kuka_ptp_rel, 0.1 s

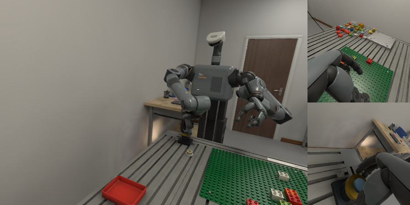R joints 87 12 -93 48 -76 109 4, 494 20 63, -2 1 -100, -68 -73 0, 67, tips 17 5 124, 27 88 125, 6 88 125, -13 40 66. L joints -3 48 -3 141 20 -85 109, 520 295 203, 51 -45 -73, -53 -84 14, 27, tips 16 -16 123, 26 -76 125, 6 -44 75, -13 -40 66. Torso joints 776. Base. Camera 1311 360 426, -79 -56 -23, -59 81 6

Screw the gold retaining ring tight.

R: PTP_REL {A1 1.82, A2 0.90, A3 -1.27, A4 4.97, A5 -3.64, A6 -1.76, A7 -7.18}
R: GRIP(66.7)
L: GRIP(27.6)
